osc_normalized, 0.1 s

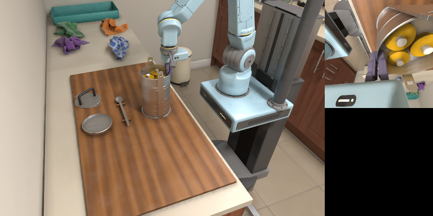R 408 15 1035, 0 1 -100, 100 0 0, 3. Base. Camera 730 831 1544, -27 -74 -62, -94 34 0

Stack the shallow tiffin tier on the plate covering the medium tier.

[0.001, 0.000, -0.006, 0.001, 0.008, -0.001, 0.49, 0.000, 0.000, 0.000]
